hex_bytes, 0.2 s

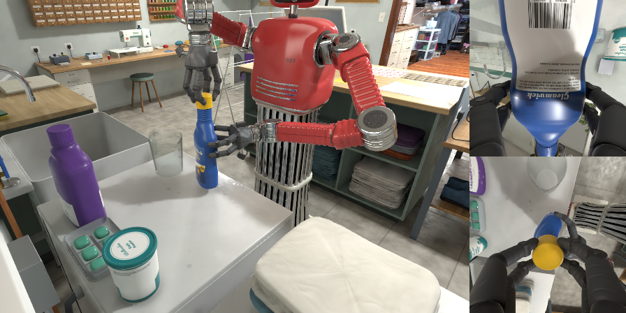R -93 264 841, 0 100 0, 55 -1 84, 27, tips 19 -21 146, 18 22 146, -18 23 146, -18 -22 146. L -93 410 842, -93 0 -36, 36 0 -93, 102, tips 19 59 147, 18 -59 147, -18 -59 147, -18 59 147. Camera 582, 0 48 88, 100 0 0

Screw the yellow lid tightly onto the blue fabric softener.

8027F7838800800800E788008008008008008008008008008008008008008008008008008004F5800800800800800800800800800800800800
